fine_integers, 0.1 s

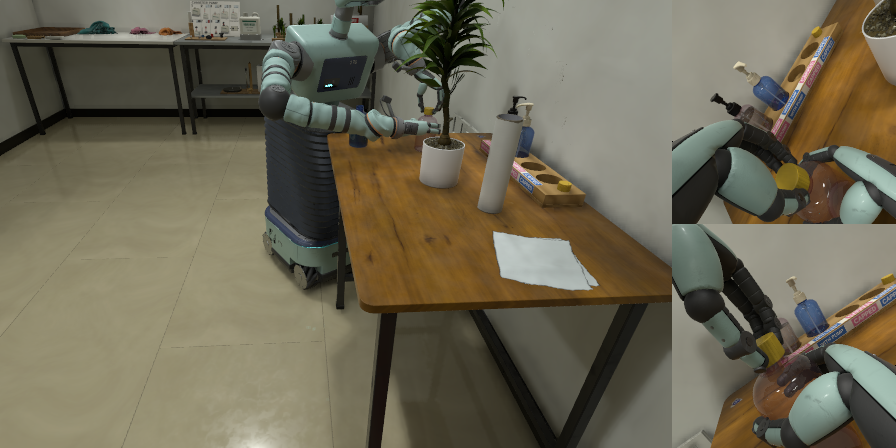R 567 49 802, -34 92 -21, 94 35 1, 37, tips 16 17 103, 18 67 104, 4 65 105. L 576 30 858, 0 0 -100, -80 -60 0, 22, tips 13 -23 104, 20 -57 105, 5 -58 105. Base. Camera 1462 -926 1180, -71 50 -49, 57 82 2
56719,4903,80189,-10572,-15403,-8674,3652,1604,1677,10325,1759,6692,10370,350,6486,10496,57608,3004,85772,28054,-14088,-30,2170,1340,-2299,10425,2023,-5683,10476,516,-5775,10486,0,0,0

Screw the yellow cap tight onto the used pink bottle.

56710,4941,79618,-10631,-15310,-8589,2181,1806,5922,8346,1647,3929,9792,345,5023,10042,57684,3134,85714,24539,-19606,-40,684,1394,-3594,10048,1905,-4892,10279,515,-4988,10243,0,-6,-2
